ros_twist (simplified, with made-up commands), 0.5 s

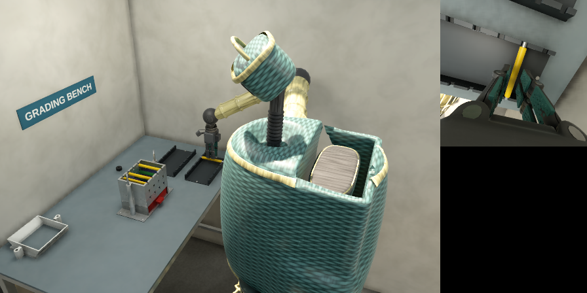R 582 -647 60, 0 0 -100, 5 -100 0, 23. Base. Camera -201 869 1084, 38 -78 -50, -90 -43 -1

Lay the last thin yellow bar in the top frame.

twist: {linear: {x: 0.000, y: 0.001, z: -0.020}, angular: {x: 0.00, y: 0.00, z: 0.00}}
gripper: {position: 0.023}
cmd_vel: {linear: {x: 0.000, y: 0.000}, angular: {z: 0.000}}
